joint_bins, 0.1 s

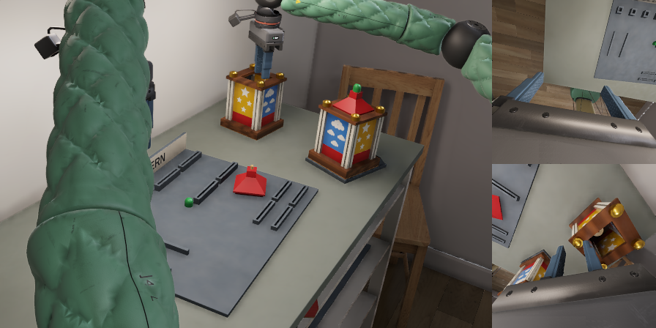R joints 105 49 -94 79 -82 99 -25, 896 -417 195, 0 0 -100, 81 -58 0, 34. L joints 118 59 -90 105 111 -109 49, 687 361 340, 0 0 -100, 0 -100 0, 110. Torso joints 530. Base. Camera 216 852 709, 42 -77 -48, -85 -52 8

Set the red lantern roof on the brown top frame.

131 128 126 131 130 127 146 87 128 128 128 128 128 128 128 255 128 128 128 128
